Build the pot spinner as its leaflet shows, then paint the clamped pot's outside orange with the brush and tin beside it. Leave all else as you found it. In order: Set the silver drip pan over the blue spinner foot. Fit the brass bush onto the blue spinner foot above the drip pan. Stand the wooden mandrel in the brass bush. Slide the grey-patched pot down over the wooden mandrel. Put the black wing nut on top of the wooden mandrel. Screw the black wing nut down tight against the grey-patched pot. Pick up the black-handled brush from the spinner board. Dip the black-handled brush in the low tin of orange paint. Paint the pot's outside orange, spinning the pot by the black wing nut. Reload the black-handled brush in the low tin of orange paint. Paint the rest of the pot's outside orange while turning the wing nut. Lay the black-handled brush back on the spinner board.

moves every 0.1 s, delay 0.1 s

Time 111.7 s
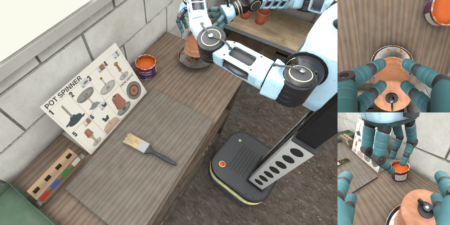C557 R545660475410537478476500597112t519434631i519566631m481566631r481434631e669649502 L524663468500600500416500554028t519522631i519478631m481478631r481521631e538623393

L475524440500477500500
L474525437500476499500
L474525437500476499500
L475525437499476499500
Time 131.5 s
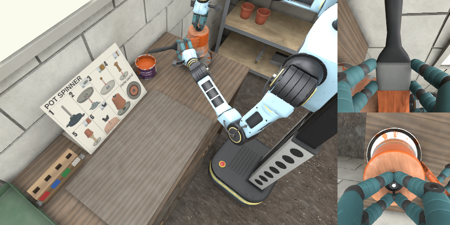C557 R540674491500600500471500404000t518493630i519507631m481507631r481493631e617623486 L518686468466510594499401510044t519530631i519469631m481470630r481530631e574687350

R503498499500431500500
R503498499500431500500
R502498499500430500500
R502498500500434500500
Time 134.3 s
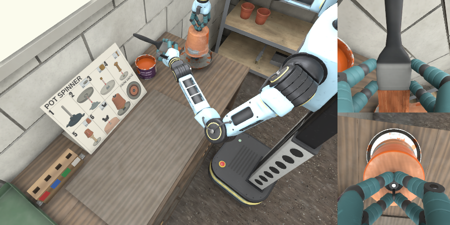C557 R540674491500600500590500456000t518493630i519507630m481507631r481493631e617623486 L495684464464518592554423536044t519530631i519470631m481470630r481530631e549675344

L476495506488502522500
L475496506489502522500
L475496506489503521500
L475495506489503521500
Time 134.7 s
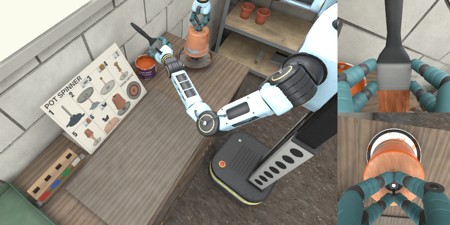C557 R540674491500600500590500456000t518493630i519507630m481507631r481493631e617623486 L486683466462521590571445543044t519530631i519470631m481470630r481530631e542668348

L476495506488503521500
L476495507489502521500
L476495506488502521500
L476495506489502521500
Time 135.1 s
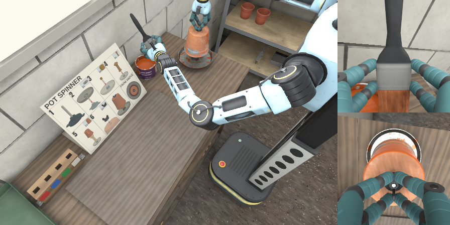C557 R540674491500600500590500456000t518493630i519507630m481507631r481493631e617623486 L477682468460523589583469546044t519530631i519470631m481470630r481530631e535661352

L478495505489502520500
L481495505491502517500
L489496503494501512500
hold
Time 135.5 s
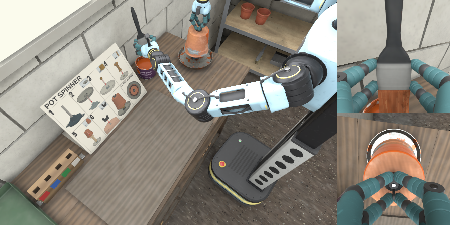C557 R540674491500600500590500456000t518493630i519507630m481507631r481493631e617623486 L469682470457524587589494546044t519530631i519470631m481470630r481530631e531653357

L501498500
hold
hold
hold
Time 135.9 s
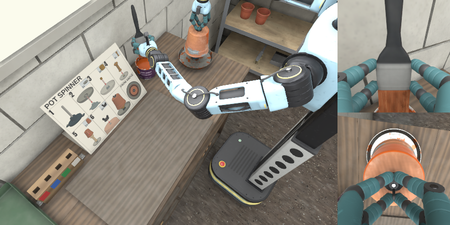C557 R540674491500600500590500456000t518493630i519507630m481507631r481493631e617623486 L467681471456524586589501546044t519530631i519470631m481470630r481530631e531652358

hold
hold
hold
L504499499
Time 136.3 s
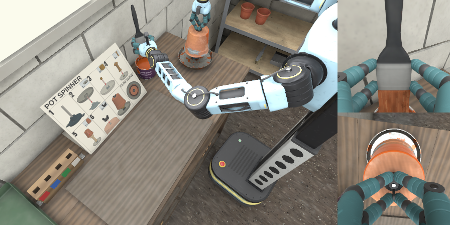C557 R540674491500600500590500456000t518493630i519507630m481507631r481493631e617623486 L467681471456524586589500546044t519530631i519470631m481470630r481530631e531652358

hold
hold
hold
L504508500
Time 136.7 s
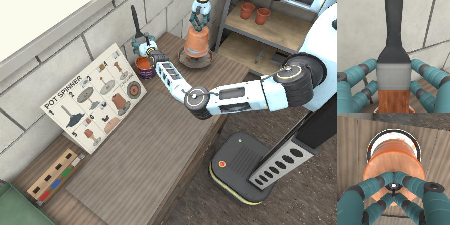C557 R540674491500600500590500456000t518493630i519507630m481507631r481493631e617623486 L467681471456524586589500546044t519530631i519470631m481470630r481530631e531653358

L504517501499500500500
L506526499
L506530496
L507532493
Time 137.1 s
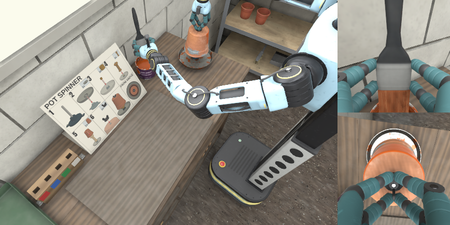C557 R540674491500600500590500456000t518493630i519507630m481507631r481493631e617623486 L467686471456524586589501546044t519530631i519470631m481470630r481530631e532653360

L507533491
L506530492
L507525493
L505515496
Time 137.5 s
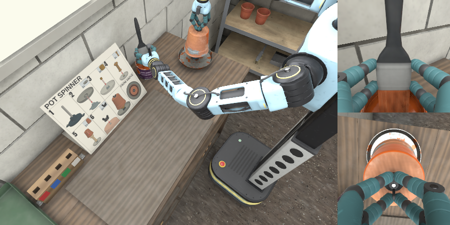C557 R540674491500600500590500456000t518493630i519507630m481507631r481493631e617623486 L469697468456525586589501546044t519530631i519470631m481470630r481530631e534657361

L504507497
hold
hold
hold
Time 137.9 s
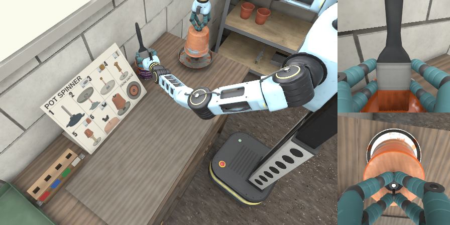C557 R540674491500600500590500456000t518493630i519507630m481507631r481493631e617623486 L469701468456524586589501546044t519530631i519470631m481470630r481530631e535658361

R502498500500521500500e497496497 L502490502
R502498500500542500500 L501480504
R502498500500559500500 L499472505
R502498500501564500500 L499469506
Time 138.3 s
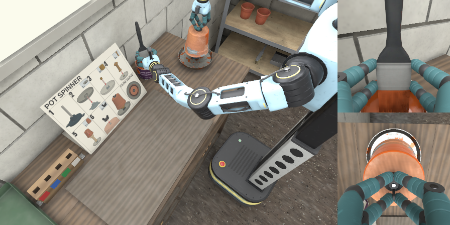C557 R540674491500600499581499441000t518493630i519507630m481507631r481493631e617622486 L469699468456525586589501546044t519530631i519470631m481470630r481530631e534657361

R503498500501566500500 L499467506
R503498499500566500500e497500498 L500466507501500500500
R503498500500566500500 L502467504501500499500
R503498500500566500500 L505469502502500497500
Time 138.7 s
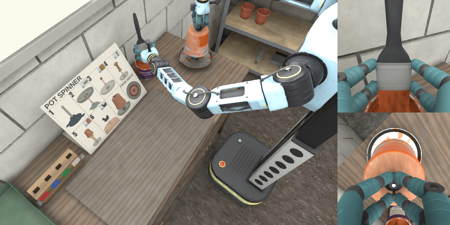C557 R540674491500600500520500402000t518493630i519507630m481507631r481493631e617623486 L468689470456525586589501546044t519530631i519470631m481470630r481530631e532654360

R503498500500566500500 L513478498505499491500
R502498499500566500500e497498497 L521488495508498485500
R502498499500566500500 L526497492510497481500e508519483
R502498499500566500500 L528500490512497479500e510520483
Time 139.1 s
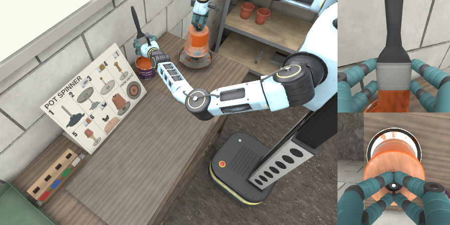C557 R540674491500600500447500415000t518493630i519507630m481507631r481493631e617623487 L470682470457525587588491547044t519530631i519470631m481470630r481530631e532655357

R503498499500565500500 L528503490512497479500e512519485
R503498499500565500500 L529506491512498478500e515520487
R503498500500566500500 L529509491512498479500e517521488
R502498500500566501500 L529510491512498479500e518521489
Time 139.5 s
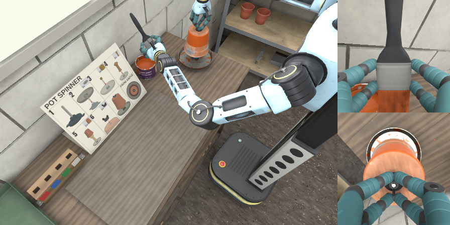C557 R540674491500600500404500474000t518493630i519507630m481507631r481493631e617623486 L479683467459524588581464547044t519530631i519470631m481470630r481530631e537662351

R502498500500566501500 L529512491512497479500e519520490
R502498499500566501500 L529513491512497478500e520519490
R502498499500566500500 L529514491512497478500
R502498499500566500500 L528515491511498479500
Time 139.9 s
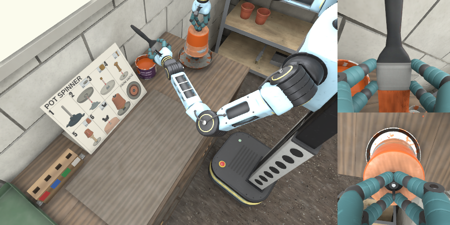C557 R540674491500600500412500547000t518493630i519507630m481507631r481493631e617623486 L488687465462521590567439542044t519530631i519470631m481470630r481530631e543669346

R502498499500565500500 L528515491511498479500
R502498499500562501500 L528515491511497479500
R502498499500545501500 L529515491512497478500
L528514491512497479500
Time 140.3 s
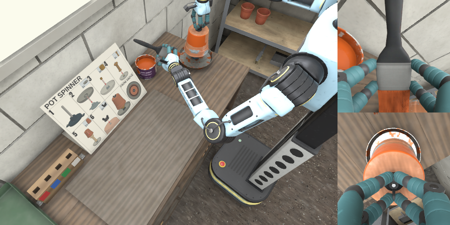C557 R540674491500600500467500594000t518493630i519507630m481507631r481493631e617624486 L497692462465518592549420535044t519530631i519470631m481470630r481530631e551675342

L528514491512497479500
L528515491511498479500
L528515491511498478500
L528514492511498479500
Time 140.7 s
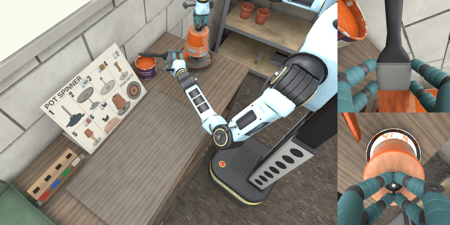C557 R540674491500600500488500599000t518493630i519507630m481507631r481493631e617625486 L506697459465514593526406524044t519530631i519470631m481470630r481530631e558679339

L526512497510497481500
L523510504509498484500
L518506514
L513503521503500495500
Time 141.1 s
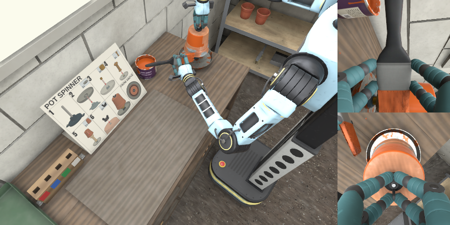C557 R540674491500600500488500599000t518493630i519507630m481507631r481493631e617625486 L514702458466511593503401513044t519530631i519470631m481470630r481530631e563681337

L509500523
L506499520
L504499513
hold
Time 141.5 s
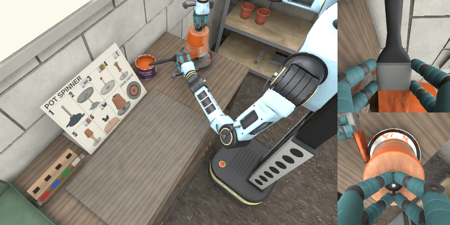C557 R540674491500600500488500599000t518493630i519507630m481507631r481493631e617625486 L517703465466510594499401510044t519530631i519470631m481470630r481530631e565683343

hold
hold
hold
hold
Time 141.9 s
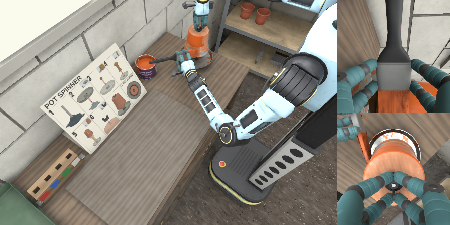C557 R540674491500600500487500599000t518493630i519507630m481507631r481493631e617625486 L517703466467511594499401511044t519530631i519470631m481470630r481530631e565683344

hold
hold
hold
R502498500500497500500
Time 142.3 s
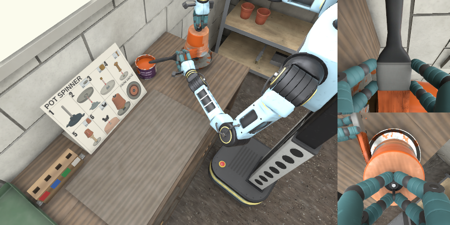C557 R540674491500600500487500599000t518493630i519507630m481507631r481493631e617625486 L517703466467511594499401511044t519530631i519470631m481470630r481530631e565683344

R502498500500479500500
R502498500500459500500 Li500537484m500536486r500463485
R502498500500442500500
R502498500500435500500e499496499
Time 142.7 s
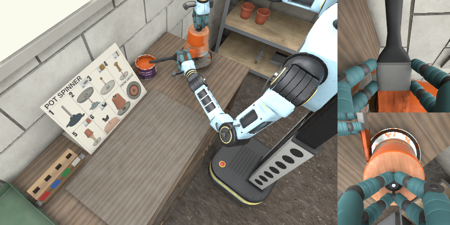C557 R540674491500600500469500595000t518493630i519507631m481507631r481493631e616625486 L518703466467511594499401511044t519530631i519470631m481470630r481530631e565683344

R502498500500433500500r499534476
R502498500500433500500
R502498499500433500500 L501499501
R502498499500432500500
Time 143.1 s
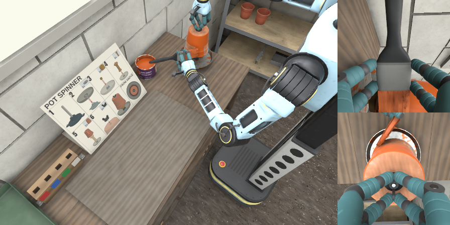C557 R540674491500600500413500549000t518493630i519507631m481506631r481493631e617624486 L518703466467511594499401511044t519530631i519470631m481470630r481531631e564683344

R502498499500432500500e498497499
R502498500500432500500t501519490i499467475
R502498500500433500500
R502498500500433500500
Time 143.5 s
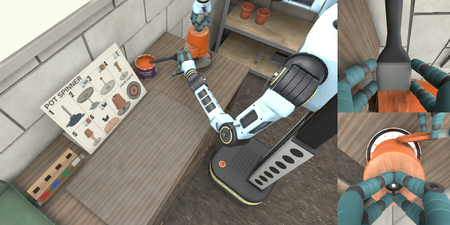C557 R540674491500600500403500475000t519493630i519507631m481506631r481493631e617624486 L518703466467511594498401511044t519530631i519470631m481470630r481531631e565683344

R502498499500432500500
R502498499500432500500e499496499
R502498499500432500500
R502498500500433500500
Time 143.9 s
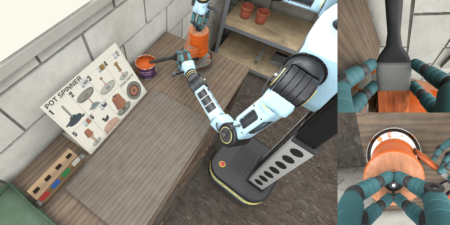C557 R540674491500600500448500415000t519493631i519507630m481506631r481493631e617624486 L518703466467511594498401511044t519530631i519470631m481470630r481531631e565684344

R502498500500433500500
R502498500500432500500
R502499500500432500500
R503499500500432500500e498496499
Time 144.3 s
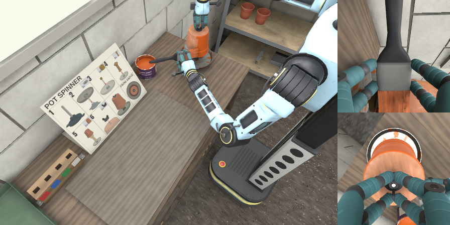C557 R540674491500600500521500402000t519493631i519507630m481506631r481493631e617623486 L518703466467511594498401511044t519530631i519470631m481470630r481531631e565684344

R503498500500433500500t500519489m500467476r500535475
R503498500500436500500
R502498500500454500500
R502498500500474500500
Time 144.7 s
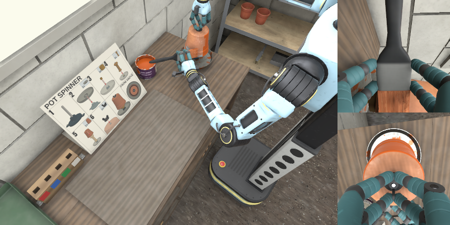C557 R540674491500600500583500444000t519493630i519507630m481506631r481493631e617622486 L518703466467511594498401511044t519530631i519470631m481470630r481531631e565683344

hold
hold
L499499501
hold
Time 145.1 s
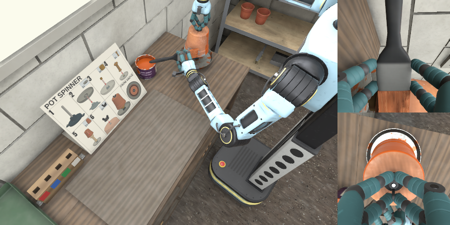C557 R540674491500600500593500464000t519494630i519508630m481506631r481492631e617622486 L518703466468511594498401511044t519530631i519470631m481470630r481531631e565683344

hold
hold
hold
hold
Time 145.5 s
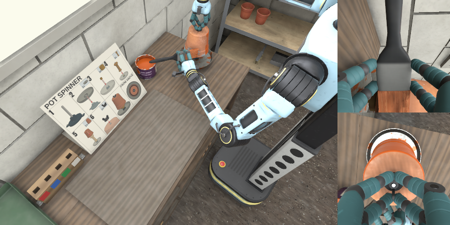C557 R540674491500600500593500463000t519494630i519508630m481506631r481492631e617622486 L518703466468511594498401511044t519530631i519470631m481470630r481531631e565683344

hold
hold
hold
hold
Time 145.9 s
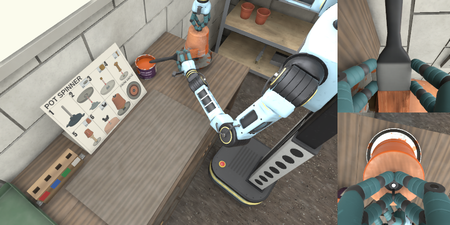C557 R540674491500600500593500463000t519494630i519508630m481506631r481492631e617622486 L518703466468511594498401511044t519530631i519470631m481470630r481531631e565683344

hold
hold
hold
hold
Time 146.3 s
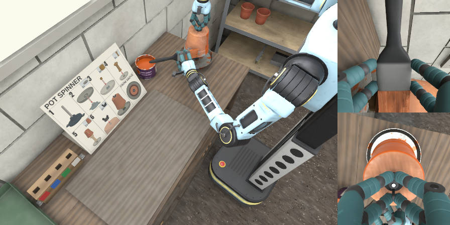C557 R540674491500600500593500463000t519494630i519508630m481506631r481492631e617622486 L518703466468511594498401511044t519530631i519470631m481470630r481531631e565683344

hold
Rt499516492i500470480m500472481r500531480 L497499491
R502496500t500507497i500486493m500487494r500514493 L495499482
R502490500t500499500i500501500m500501500r500499500 L493498474500498502500
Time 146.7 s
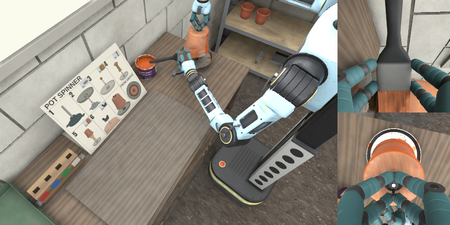C557 R540674491500600500593500463000t519493630i519507630m481506631r481493631e617622486 L518703465468511594498401511044t519530631i519470631m481470630r481531631e564683344

R502484500t500498500i500503500m500502500r500497500 L491497472499499504500
R502478499t500496499i500504500m500504499r500495500 L487492481496500509500
R503479499500503500500t500493500i500507500m500507499r500492500 L481488492493501515500
R502487499500522500500i500505500r500494500 L477485503490502519500
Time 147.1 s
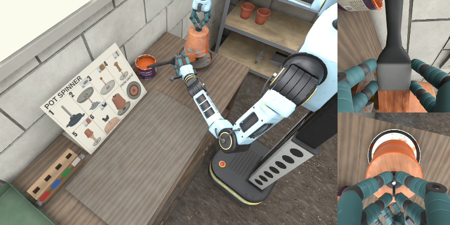C557 R540670491500600500593500464004t519491631i519510631m481509631r481490631e617620486 L514702458466511593502401512044t519530631i519470631m481470630r481531631e562681336

R501494500500543500500 L474484508489502521500
R501498500500559500500i500501500e499498498 L475484509488503522500
R502499500500566500500i500501500 L475483508489503522500
R502499499500568500500 L475483507489503522500e477487511
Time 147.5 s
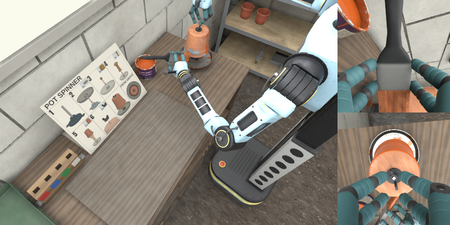C557 R540667491500600500574500432015t519484631i519515631m481516631r481484631e616619486 L506698459466514593524406523044t519530631i519470631m481470630r481531631e558680339

R502499499500569500500 L475483507489502522500e476486512
R502500499500569500500 L475483508489502522500e477485512
R502500500500569500500 L474483508488502522500
R502500500500569500500 L475483509488503521500
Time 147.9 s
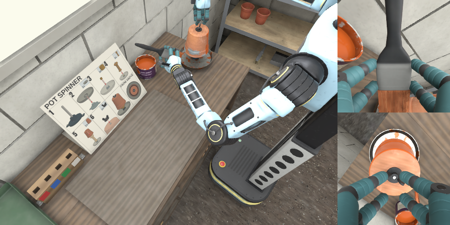C557 R540666491500600500505500400016t519484631i519516631m481516631r481484631e617619486 L497692462465517592548419534044t519530631i519470631m481470630r481531631e551675342

R502499500499569500500 L475482508488503521500
R502499499499568500500e498500498 L475483508489502521500
R502499499500568500500 L476483508489502522500
R502499499500568500500 L476484508489502522500
